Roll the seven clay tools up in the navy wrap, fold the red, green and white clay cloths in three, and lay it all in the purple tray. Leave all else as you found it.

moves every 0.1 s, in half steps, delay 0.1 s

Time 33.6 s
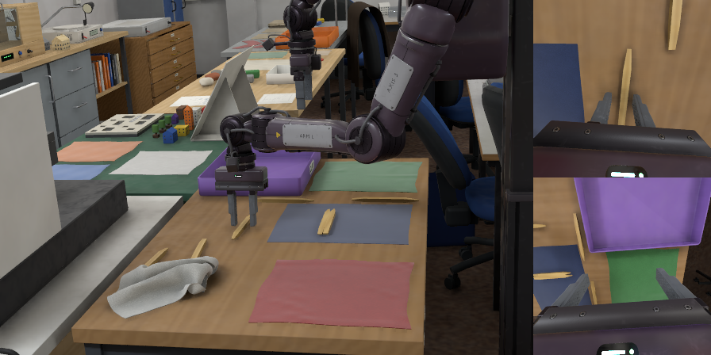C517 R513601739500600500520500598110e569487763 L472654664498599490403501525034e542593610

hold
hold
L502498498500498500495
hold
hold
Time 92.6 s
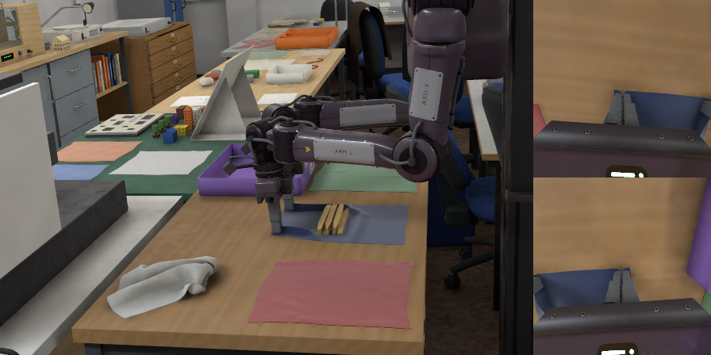C517 R499652688504600499520500598002e587600698 L492652652504600499521500598002e564600600

R520460496503500514500 L522460496503500514500
R524462495504500518500 L525462495504500518500
R525466495504500520500 L527466493504500520500
R530470496504500522500 L529470494504500522500
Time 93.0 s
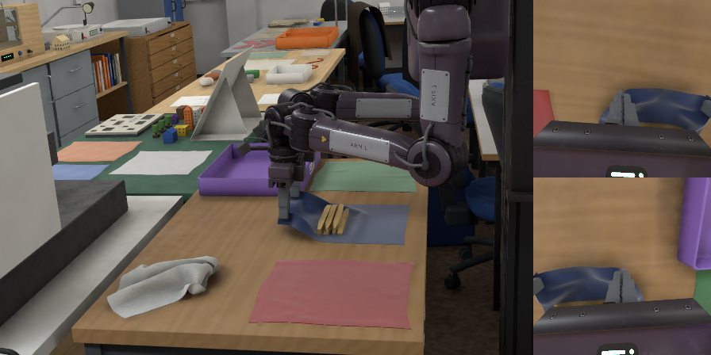C517 R504643687490600502520500598002e597600703 L497643651490600502521500598002e569600591

R533474493505500524500 L533474493505500524500
R537480493505500525500 L537480493505500524500
R539484490505500525500 L537484493505500525500
R538488488505498525500 L540488494507500525500
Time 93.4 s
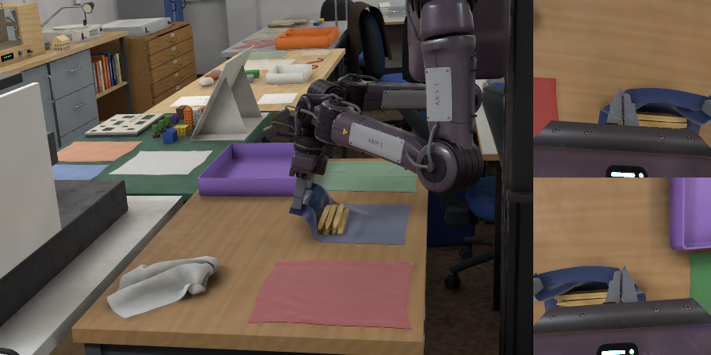C517 R511639686474596506520500598002e605598716 L504639650474597505521501598002e569599577

R536492489503498524500 L540492494507502523500
R531498490502500520500 L532498496506502517500
R525502493503500514500 L525502495503500514500
R521500492502498512500 L524502497502500512500
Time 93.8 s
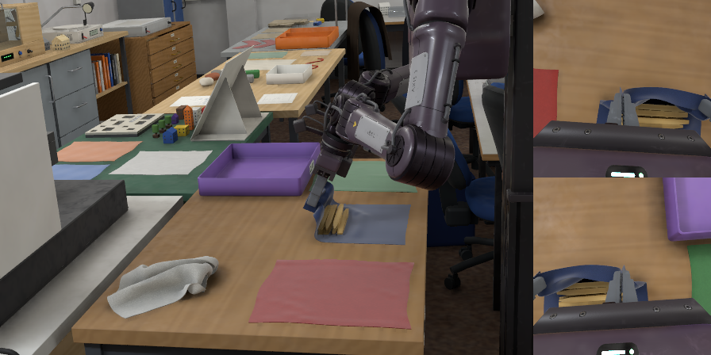C517 R518638684458591509520500598002e599585748 L511638649459591509521500598002e552589556

R523502493500500510500 L521502494502500512500
R522504498502502510500 L521504494504500509500
R523504493502500510500 L522502496504500507500
R522504498502500510500 L522502496502500508500
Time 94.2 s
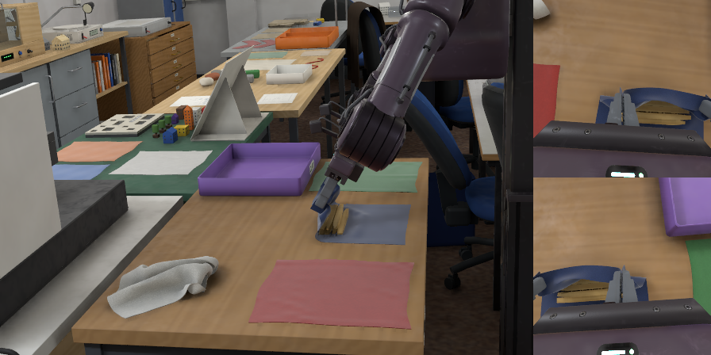C517 R522638683451587510520500598002e579571761 L515638648451587510521500598002e533578553

R518504500501500506500 L515502495502500508500
R513504502503498504500 L511502496
L510502498
R506500499500500500500
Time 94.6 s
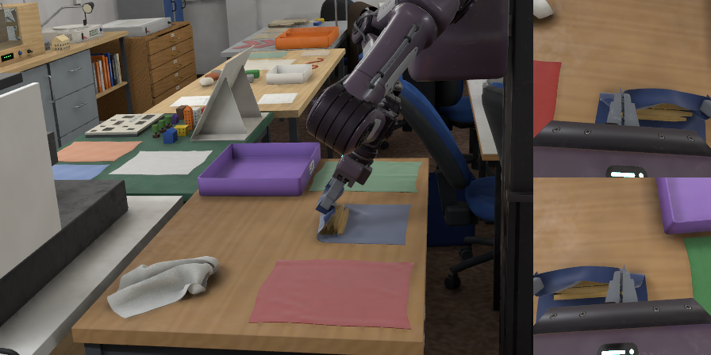C517 R525639683447584511520500598002e561561761 L518639647448584511520500598002e522571557

hold
hold
hold
hold
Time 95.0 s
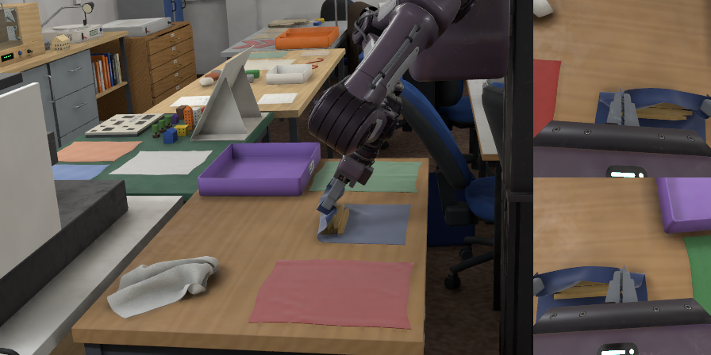C517 R525639683447584511520500598002e562561761 L518639647448585511520500598002e522571557

hold
L502500498500500502500
hold
hold
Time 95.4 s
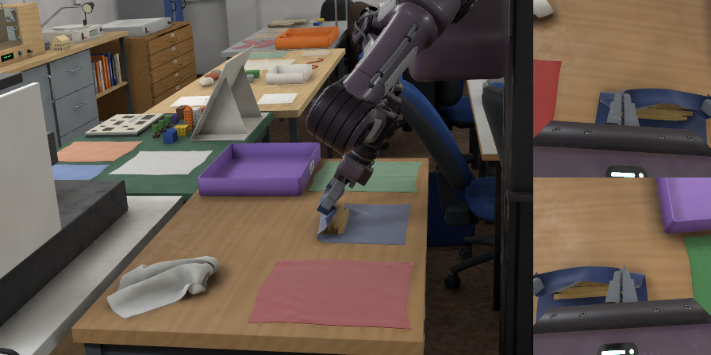C517 R525639683447584511520500598002e562561761 L518639647447584511521500598002e521570557

hold
hold
R504500499500500502500
R507500496 L506500499500500502500
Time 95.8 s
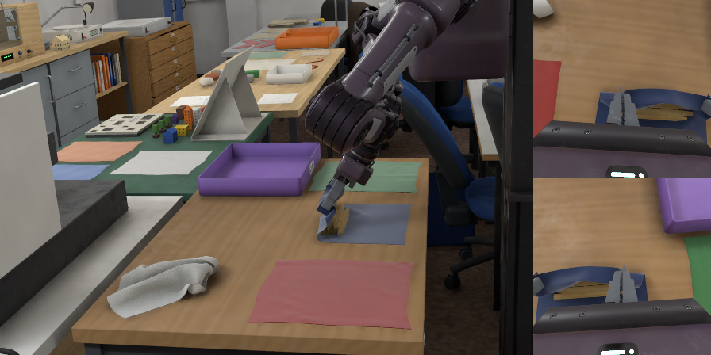C517 R525639683447584511520500598002e560560761 L518639647447584511521500598002e521570557

R513504491501500504500 L512504500501500506500
R517508494502500510500 L516506499502500510500
R520510498503500514500 L520510496502500512500
R522514498503502516500e405468425 L523514493503500514500e451470573
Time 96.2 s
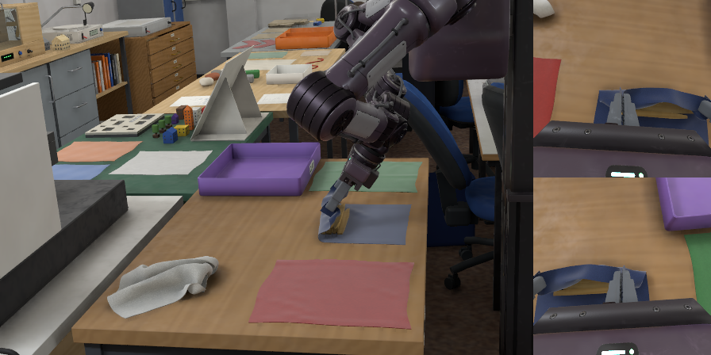C517 R528640682442581511520501598002e549556756 L520640647443581512520500598002e514566563

R526518497505502515500e432490424 L525516493503500516500e459478582
R526518497505500515500e458510435 L523518493503500516500e473490581
R522522498503500516500e480526451 L521522494503500516500e488500572
R518524496503500514500e494532462 L518524496503500514500e498508562
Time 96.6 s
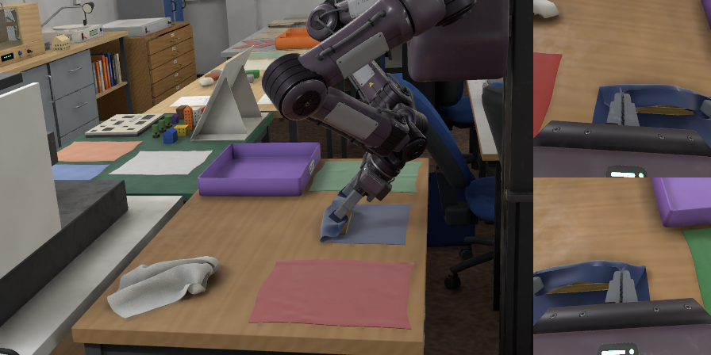C517 R533645682431572514520500598002e531554736 L525645645432572515521500598002e504561586

R514520497502502510500e501530473 L512520498502500510500e505510546
R510516498502502508500e505524483 L510516498502498508500e504510532
R505510497e504516489 L507510496
R504504497500500502500e501506496 L504504497498500502500
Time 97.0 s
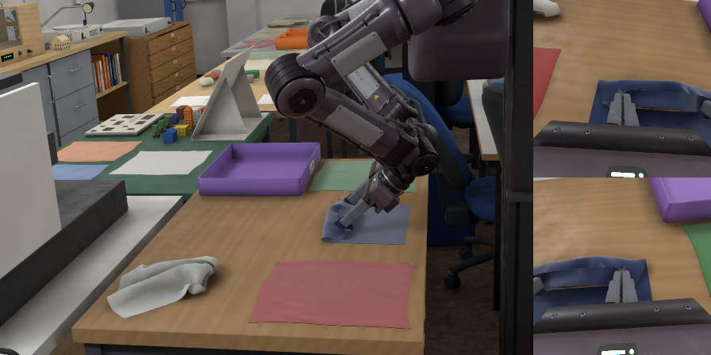C517 R535649681427567515520500598002e531559731 L527649645428567515520500598002e505562594

L502502500
R502500500
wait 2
R502500500500500500505 L502498500500500500505
hold
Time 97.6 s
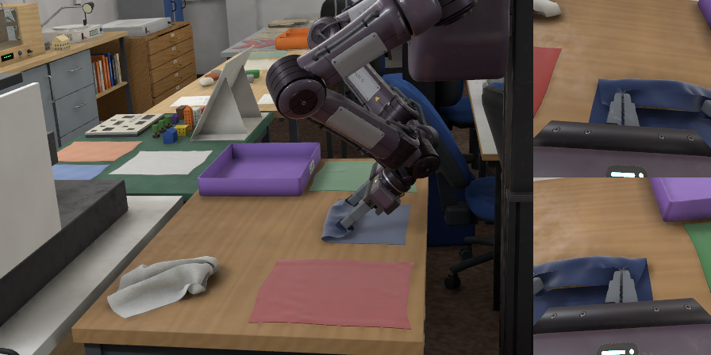C517 R535649681427567515520500598002e531560731 L527649645427567515520500598002e505563594

R502500502500500500507 L502500498500500500507
L501500496
R503500504500500500508 L501500496502500500508
R505500505 L503502493
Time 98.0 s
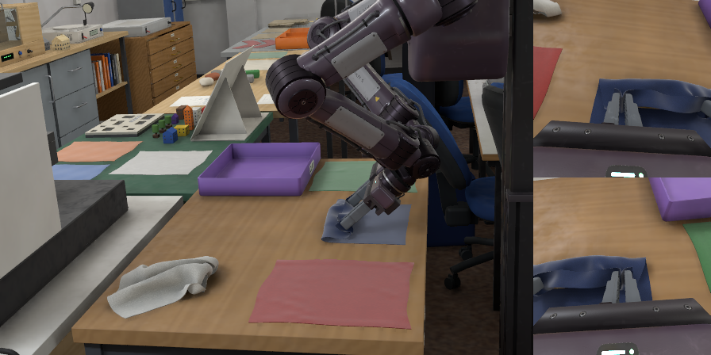C517 R535649681427567515520500598015e531560731 L527649644427567515520500598015e505563594

R505500505500500500508 L503502493500500500508
R505502505 L503500493
R507502507500500500516 L504500491500500500516
R511500506499500496500 L506500491500500498500
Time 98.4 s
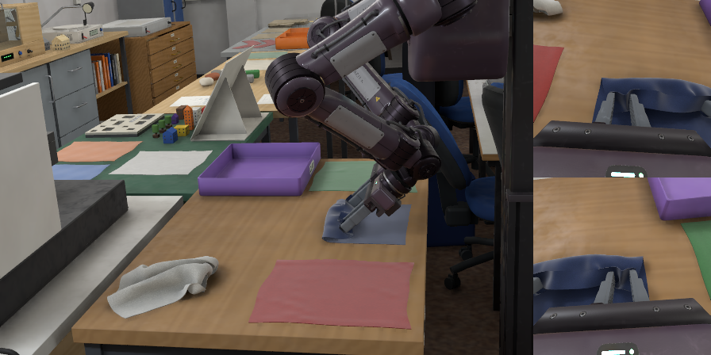C517 R536650683427567515520500598038e531559731 L527650643428567515520500598038e505562595

R515496503499500494500 L513496491499500494500
R520494500498500492500 L520494490498500490500
R524494499498500490500 L523494491498500490500
R522494498498500490500 L521496492498500492500
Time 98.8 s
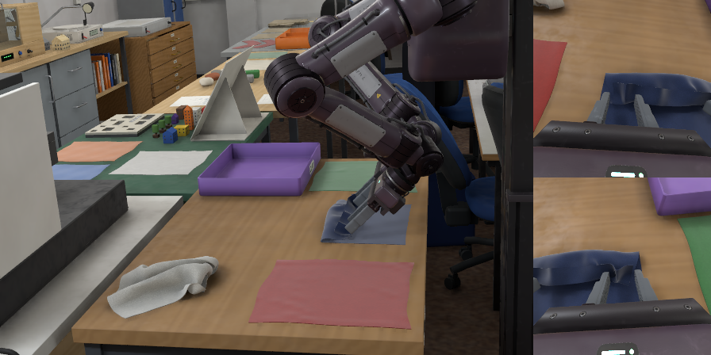C517 R540649683432572514520501598040e533559734 L531649641432572514520500598040e505562591

R516496499498500492500 L515496495499500494500
R510498500 L509498496499500496500
hold
hold
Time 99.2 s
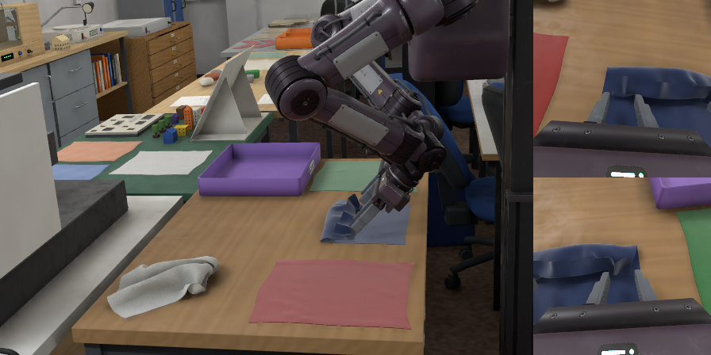C517 R542648683434574513520501598040e534559736 L533648640434574514521500598040e505562589

L502498500
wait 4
R500500498 L498500500 B499500500
R496500499 L494500499 B497499500
R492498500 L491498498 B495499500
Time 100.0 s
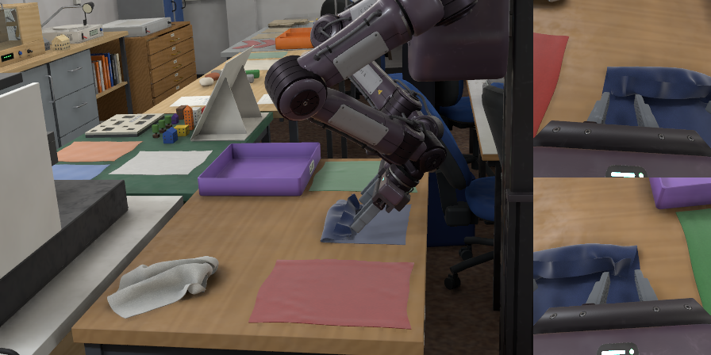C517 R542648683434574513520501598040e534559736 L533648640434574514521500598040e505562588

R488498500 L489498498 B493499500
R486498501 L485498499 B491499500
R482498500 L482500500 B489498499
R479500498 L480500500 B488498499
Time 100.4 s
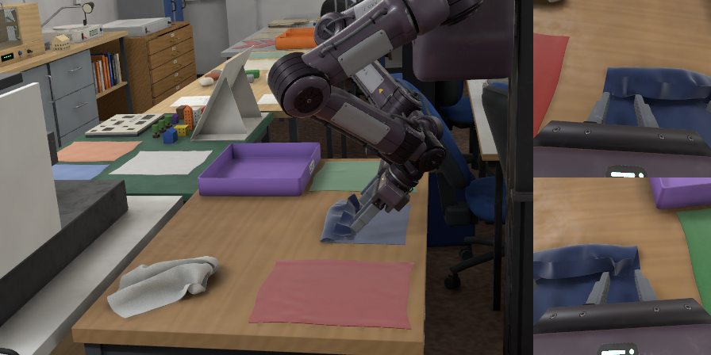C517 R542648683434574513520500598040e538557737 L533648640434574514521500598040e508560586

R475500499 L476498501 B487498500
R474498501 L473498499 B486497500
R471498500 L471500500 B485497499
R471500500 L471500500 B485497499
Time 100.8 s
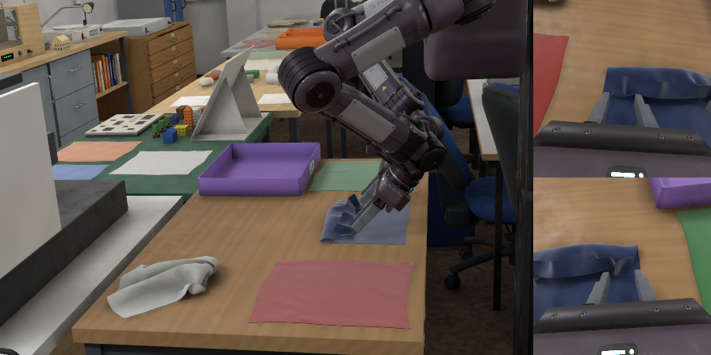C517 R542648683434574513520500598040e543555739 L533648640434574514521500598040e512558584

R471500500 L471498500500498500500 B485497500
R471498500 L471498500 B485497500
R473498499 L473500499 B485498499
R473498499 L475500499 B486498499
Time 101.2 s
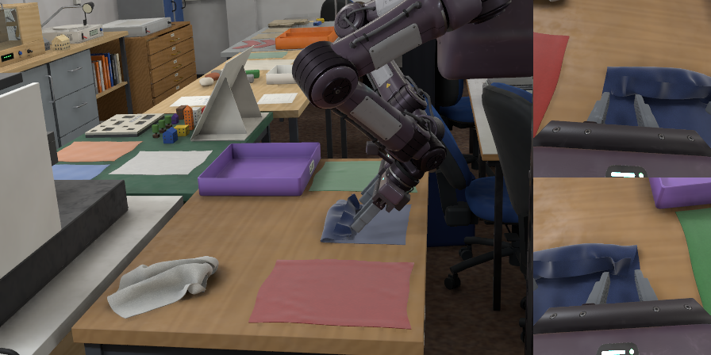C517 R542648683434574513520501598040e550553741 L533648640434574513520500598040e518556579

R475498499 L475498499 B487498500
R478500501 L478498501 B488498500
R480500500 L480500500 B489498499
R484498499 L484500499 B491498499
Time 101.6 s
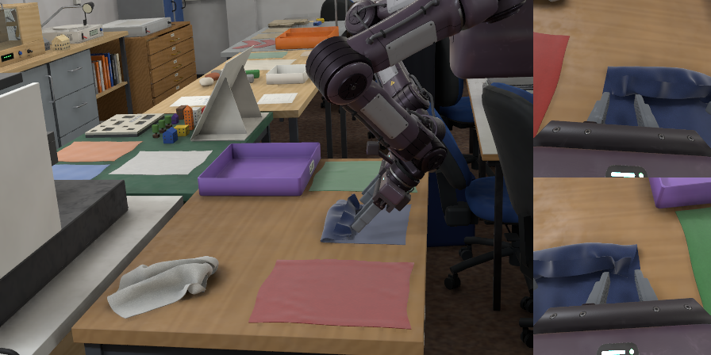C517 R542648683434574513520500598040e557552742 L533648640434574514520500598040e524554576

R488500500 L487500499 B493498500
R492500500 L492500500 B494499500
R494498499 L494498499
hold
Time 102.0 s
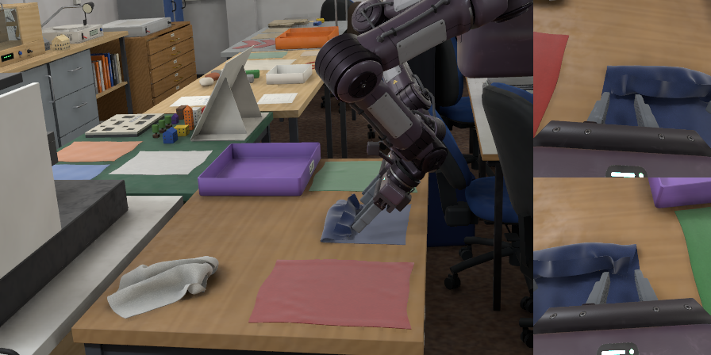C517 R542648683434574513521501598040e561552743 L534648640434574514520500598040e527553574

hold
hold
hold
hold
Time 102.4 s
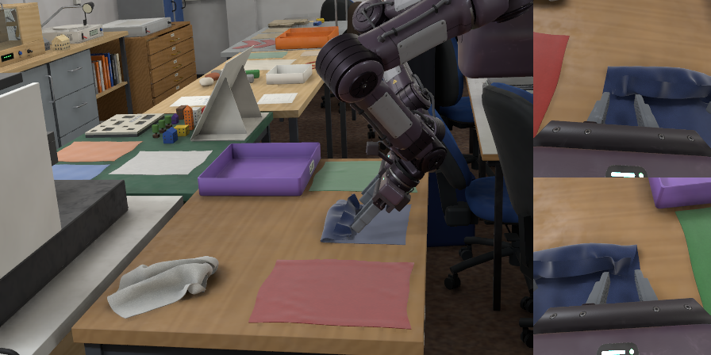C517 R542648683434574513521501598040e561552743 L533648640435574514520500598040e528553574

R502498500 L502498500
R500496500502496498500 L502496500498502498500
R498490500507492492500 L500492500491508496500
R500486498510488490500 L500486500487514495500
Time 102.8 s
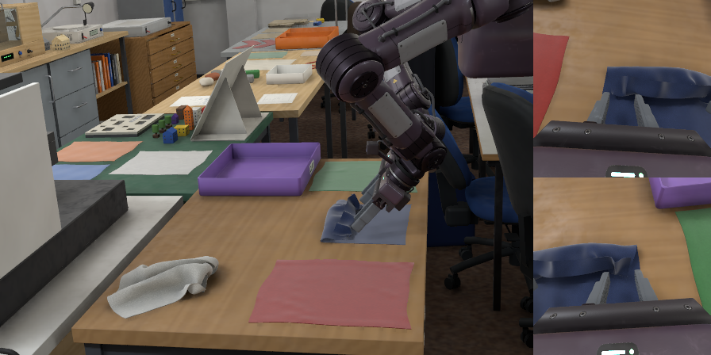C517 R542648683435575513518499598040e563552745 L533648640435575514522501598040e529554571

R499482496512482487500 L500482500484518493500
R497478495513478483500 L498478502482520492500
R495476497515478483500 L496476501481522490500
R496478499515476483500 L496478501481524490500
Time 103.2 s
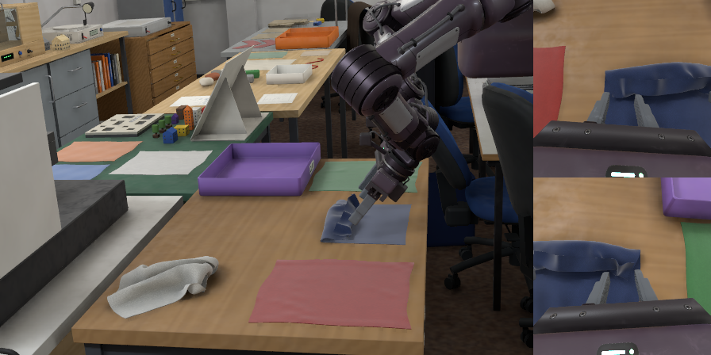C517 R541644682442581512504488599040e574559753 L532644640442581512536512593040e539561557

R496482499513474483500e540538506 L494484501481526490500
R496488501513474483500 L494488501481526490500
R494494501513474485500 L492492500482524492500
R496498501511474485500 L494496501484526491500e542550518
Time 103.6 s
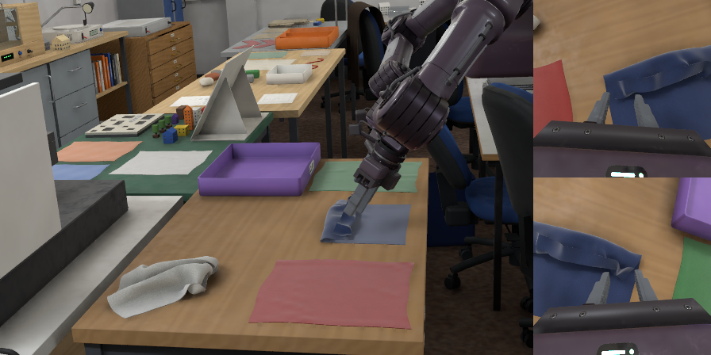C517 R540640682450586510485480597040e580565754 L532641641451586511553520583040e551571551

R496498501511474483500 L494498501484526491500
R498500500511474483500 L494500501484526491500
R500500500509474484500 L496502501483526489500
R500500500509474484500 L498500502485528489500e494520540
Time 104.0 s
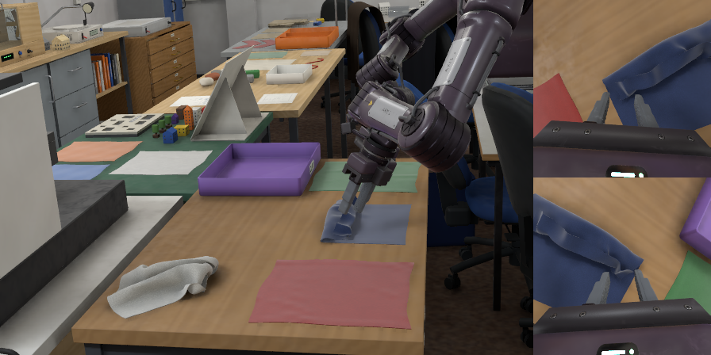C517 R539641683461592508460475588040e577565751 L530641641461592509572525565040e560583559

R498500498507474486500 L501498504488528490500e440472527
R498500498507474486500e479480496 L498500502488526490500e408438517
R498500500507474486500e473468497 L493502497487524488500e423440514
R498498498505472485500e471464498 L495500497487526488500e450456515
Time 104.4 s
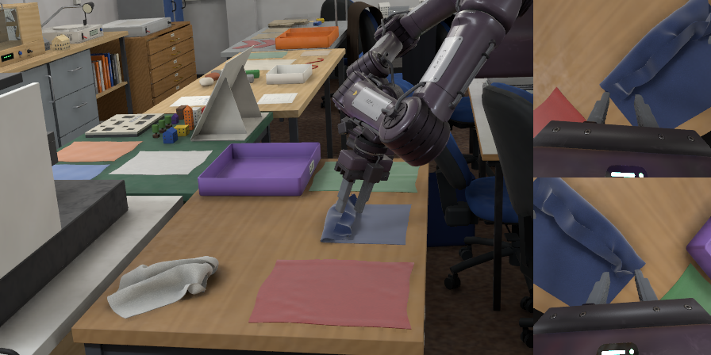C517 R538641683470595506440476576040e572561750 L529641641470595507585524546040e546574563

R500498498505470485500e471464498 L498498500489530488500e462468514
R500498500505470485500e471462496 L498498502489530488500e468472513
R500500500503472485500e473462495 L498498500491530488500e472472512
R498500500503472485500 L498500500491530488500e472470512
